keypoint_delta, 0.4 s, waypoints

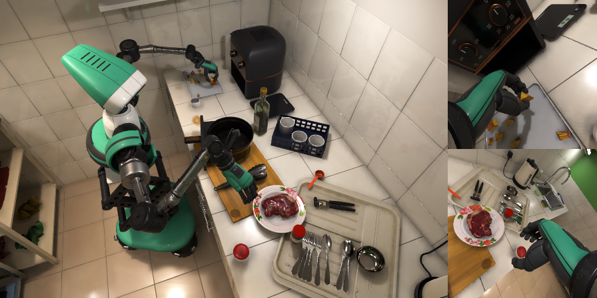R 36 861 514, -1 100 0, 81 0 -58, 54, tips 15 12 124, 21 81 126, 4 81 126, -12 82 122, -27 84 109. L -111 1036 1389, -1 100 0, -97 -1 -23, 11, tips 15 -32 125, 24 -62 126, 7 -55 125, -10 -40 62, -21 -40 56. Base. Camera 1123, -3 77 63, 100 4 0

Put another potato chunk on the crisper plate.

R500500499496499503503499498t500500500i500500500r500500500l500500500 L499480500513500503491500497t501492498i499506498m500503499r500500497l500500498 B500501500
